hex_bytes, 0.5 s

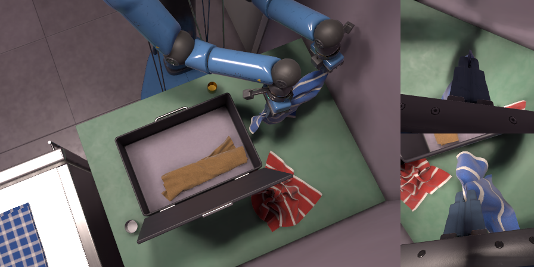R 218 1122 327, -2 98 -18, -30 17 94, 4. L 404 1122 478, 27 96 -1, 53 -16 -83, 3. Base. Camera 1339, 0 97 22, 100 0 0

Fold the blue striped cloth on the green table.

80FA759977168047F9FFC7FA5BB9AF8D87F3828FFF800800800
